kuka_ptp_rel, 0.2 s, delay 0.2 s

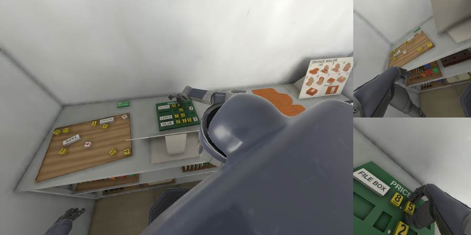R joints 74 67 -107 59 49 -33 45, 518 -554 29, 0 0 -100, 83 -55 0, 28, tips 15 26 124, 24 69 125, 6 69 125, -10 43 56, -22 42 51. L joints 23 -27 4 142 27 -88 -40, 280 210 153, 0 0 -100, -94 33 0, 96, tips 15 12 123, 21 -106 124, 4 -106 125, -13 -107 122, -28 -104 102. Torso joints 632. Base. Head -47 52. Camera 83 -56 706, 42 -45 -79, -73 -69 0

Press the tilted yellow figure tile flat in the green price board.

R: PTP_REL {A1 1.12, A2 2.58, A3 0.28, A4 3.21, A5 1.42, A6 -2.17, A7 0.17}
R: GRIP(41.3)
R: SET_thumb({thumb_x 0.0, thumb_y -2.2, thumb_z 0.0})
R: SET_index({index_x 0.0, index_y 1.1, index_z -0.1})
R: SET_middle({middle_x 0.0, middle_y 1.5, middle_z 0.0})
R: SET_ring({ring_x 0.3, ring_y -1.9, ring_z 4.2})
R: SET_little({little_x -0.7, little_y 0.1, little_z 2.8})
L: PTP_REL {A1 0.03, A2 -0.04, A3 0.06, A4 0.01, A5 0.07, A6 0.01, A7 -0.06}
